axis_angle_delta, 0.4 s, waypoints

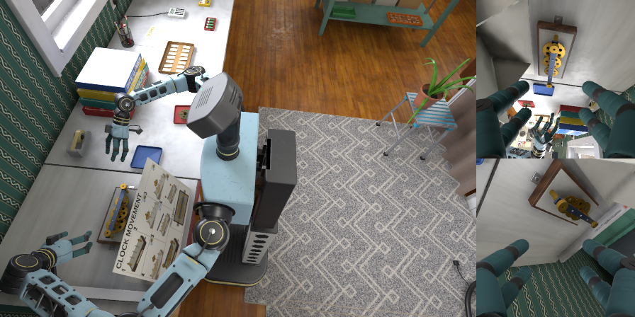R 549 -118 210, 18 67 -72, -65 63 43, 60, tips 19 -38 131, 19 38 131, -19 38 131, -19 -38 131. L 531 245 272, 1 -58 -82, 99 13 -8, 59, tips 19 38 131, 19 -38 131, -19 -38 131, -19 37 131. Base. Camera 59 430 1166, -1 -53 -85, -99 -9 7

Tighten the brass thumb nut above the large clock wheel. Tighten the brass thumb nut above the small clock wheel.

right position: 0.1 -0.2 0.0; rotation: 0.82 -0.16 0.54 1.3; gripper: 6.1; index: 0.0 0.1 0.0; middle: 0.0 0.0 0.0; ring: 0.0 0.0 0.0
left position: 0.0 0.0 -0.1; rotation: -0.02 0.50 -0.87 0.1; gripper: 6.0; index: 0.0 0.0 0.0; middle: 0.0 0.0 0.0; ring: 0.0 0.0 0.0
base: 0.1 0.0 0.0
